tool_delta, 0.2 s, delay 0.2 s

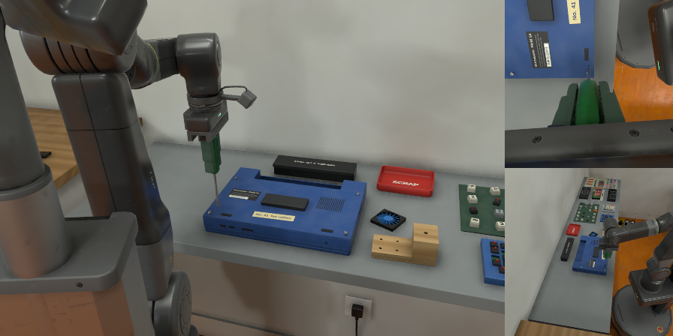R -105 448 865, 1 100 -1, -26 -1 -97, 24. Base. Camera 1438, -3 47 88, 100 5 0

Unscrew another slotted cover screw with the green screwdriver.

R478497500500499509476 B500500500
